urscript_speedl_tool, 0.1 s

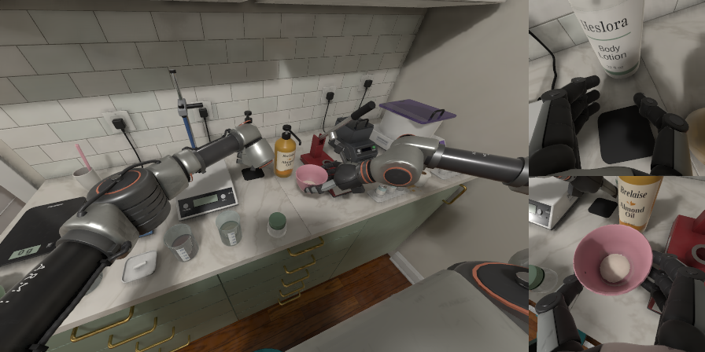R 180 403 433, -55 66 51, 68 0 74, 86, tips 0 -56 145, 23 52 146, 0 48 147, -23 43 147. L -59 452 630, -20 62 76, 97 23 6, 50, tips 0 34 145, 23 -33 147, 0 -33 147, -23 -33 147. Camera 502, 0 66 75, 100 0 0

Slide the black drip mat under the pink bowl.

speedl(in_tool([-0.001, 0.001, -0.005, 0.00, 0.00, 0.00]), a=5) # right
rq_move(110) # right
set_thumb([0.000, 0.000, 0.000]) # right
set_index([0.000, 0.000, 0.000]) # right
set_middle([0.000, 0.000, 0.000]) # right
set_ring([0.000, 0.000, 0.000]) # right
speedl(in_tool([-0.061, 0.006, 0.045, 0.15, -0.05, -0.12]), a=5) # left
rq_move(154) # left
set_thumb([0.000, 0.000, 0.000]) # left
set_index([0.000, 0.000, 0.000]) # left
set_middle([0.000, 0.000, 0.000]) # left
set_ring([0.000, 0.000, 0.000]) # left
